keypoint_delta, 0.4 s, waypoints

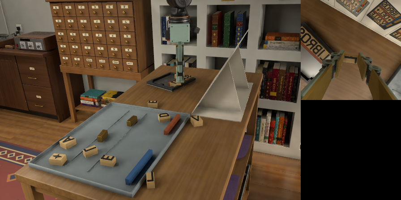R 109 439 1241, 0 100 0, -6 0 -100, 41. Camera 533, -2 41 91, 100 6 0

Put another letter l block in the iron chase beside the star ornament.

R495499549533500484470500518
